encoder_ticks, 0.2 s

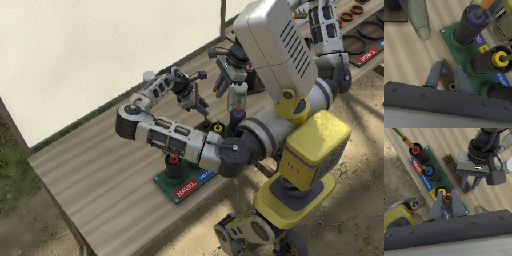R joints 135 24 -102 124 -62 52 26, 293 43 266, 15 40 -90, 94 -34 0, 16. L joints 100 33 -111 100 -48 63 -79, 367 35 108, -37 -43 -82, -77 64 0, 29. Torso joints 416. Base. Camera -386 707 1261, 49 -39 -78, -65 -76 -3
3588,2316,888,3462,1342,2636,2347,16,3191,2419,786,3187,1497,2760,1154,29,416,0,0,2048

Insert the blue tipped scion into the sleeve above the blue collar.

3583,2187,882,3421,1296,2578,2439,0,3189,2417,787,3182,1499,2766,1148,29,416,0,0,2048
